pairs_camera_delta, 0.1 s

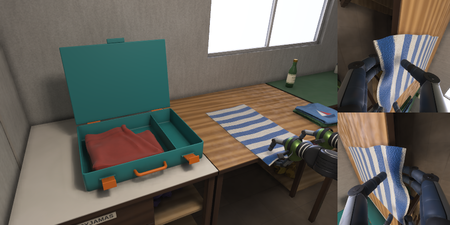R 603 147 1011, -27 34 90, 29 92 -26, 29, tips 0 -24 145, 12 22 147, -12 23 147. L 446 177 954, -26 34 90, -29 -92 26, 29, tips 0 24 145, 12 -22 146, -12 -23 146. Base. Camera 620, -1 -89 -46

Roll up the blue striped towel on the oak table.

R: position x=+0 y=+0 z=-1 rotation rx=+0.5 ry=-0.2 rz=+0.4 grip=-1 index index_x=+0 index_y=-1 index_z=+0 middle middle_x=+0 middle_y=-1 middle_z=+0 | L: position x=+1 y=+1 z=-1 grip=+1 thumb thumb_x=+0 thumb_y=+1 thumb_z=+0 index index_x=+0 index_y=+0 index_z=+0 middle middle_x=+0 middle_y=+0 middle_z=+0 | base forward=+0 left=+0 turn_left=+0.0
